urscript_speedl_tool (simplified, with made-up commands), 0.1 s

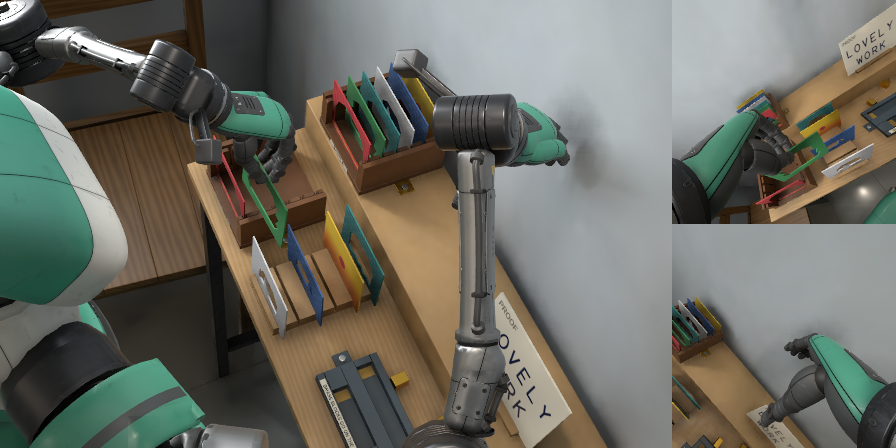R 242 898 610, 0 100 0, 75 0 67, 96, tips 15 -12 123, 21 106 124, 4 106 125, -13 107 122, -28 104 102. L -17 1043 691, 6 99 -10, -93 2 -37, 0, tips 16 -39 125, 21 -54 126, 4 -53 125, -12 -51 122, -28 -50 110. Camera 1254, 6 86 51, 100 -7 0

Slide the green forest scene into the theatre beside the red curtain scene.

right: speedl(in_tool([0.000, 0.000, 0.000, 0.00, 0.00, 0.00]), a=5)
right: rq_move(0)
right: set_thumb([0.000, 0.000, 0.000])
right: set_index([0.000, 0.000, 0.000])
right: set_middle([0.000, 0.000, 0.000])
right: set_ring([0.000, 0.000, 0.000])
right: set_little([0.000, 0.000, 0.000])
left: speedl(in_tool([-0.197, 0.010, -0.016, 0.05, -0.01, 0.15]), a=5)
left: rq_move(255)
left: set_thumb([0.000, 0.000, 0.000])
left: set_index([0.000, 0.000, 0.000])
left: set_middle([0.000, 0.000, 0.000])
left: set_ring([0.000, 0.000, 0.000])
left: set_little([0.000, 0.000, 0.000])
